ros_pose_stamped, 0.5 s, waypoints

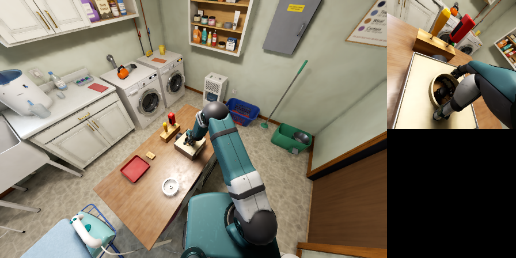R 591 239 103, 0 0 -100, 92 39 0, 96, tips 15 -10 123, 24 103 124, 6 104 125. Base. Camera 16 178 955, 63 4 -78, 6 -100 0
pose: {position: {x: 0.5909, y: 0.2392, z: 0.1031}, orientation: {x: 0.554, y: 0.833, z: 0.000, w: 0.000}}
gripper: {position: 0.0960}
thumb: {thumb_x: 0.0151, thumb_y: -0.0100, thumb_z: 0.1232}
index: {index_x: 0.0239, index_y: 0.1033, index_z: 0.1245}
middle: {middle_x: 0.0065, middle_y: 0.1041, middle_z: 0.1252}
base: {forward: 0.0000, left: 0.0000, turn_left: 0.000}

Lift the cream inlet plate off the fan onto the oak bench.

pose: {position: {x: 0.5909, y: 0.2394, z: 0.1059}, orientation: {x: 0.553, y: 0.833, z: 0.001, w: 0.000}}
gripper: {position: 0.0716}
thumb: {thumb_x: 0.0170, thumb_y: 0.0314, thumb_z: 0.1238}
index: {index_x: 0.0230, index_y: 0.0796, index_z: 0.1269}
middle: {middle_x: 0.0065, middle_y: 0.0812, middle_z: 0.1250}
